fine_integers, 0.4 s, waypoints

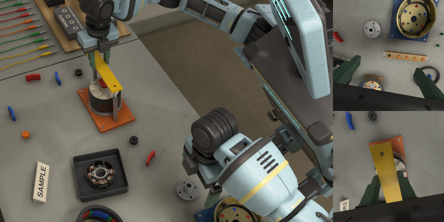R 568 -392 181, 1 -1 -100, -99 -12 0, 35. L 486 112 218, 1 -1 -100, 0 100 -1, 110. Base. Camera 810 479 1029, -32 -56 -76, -91 40 9
56834,-39151,18128,23515,-20776,160,3523,48613,11160,21768,-8,31346,-99,11000,0,0,0

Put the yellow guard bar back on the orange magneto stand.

56631,-39181,17397,23504,-20766,66,2047,48644,11191,21769,-7,31347,-94,11000,1,-1,1
